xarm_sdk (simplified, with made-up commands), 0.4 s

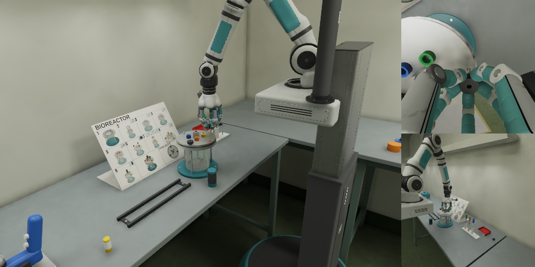R 422 146 205, 0 0 -100, -99 -16 0, 22, tips 0 -17 147, 18 -5 147, 12 16 147, -11 16 146, -17 -5 147. Base. Camera -311 1147 673, 57 -73 -38, -79 -61 -4
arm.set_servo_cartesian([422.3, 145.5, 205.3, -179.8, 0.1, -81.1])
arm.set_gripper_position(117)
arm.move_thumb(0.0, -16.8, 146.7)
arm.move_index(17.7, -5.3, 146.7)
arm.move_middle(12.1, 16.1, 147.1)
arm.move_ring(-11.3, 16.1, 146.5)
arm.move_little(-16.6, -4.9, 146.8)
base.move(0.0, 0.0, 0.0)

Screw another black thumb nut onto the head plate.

arm.set_servo_cartesian([422.9, 145.4, 195.9, -179.7, 0.2, -81.1])
arm.set_gripper_position(38)
arm.move_thumb(0.0, -4.9, 140.5)
arm.move_index(2.0, -2.0, 137.9)
arm.move_middle(0.4, 2.9, 138.1)
arm.move_ring(-1.6, 3.8, 138.4)
arm.move_little(-1.6, -0.2, 137.9)
base.move(-0.1, 0.1, 0.0)
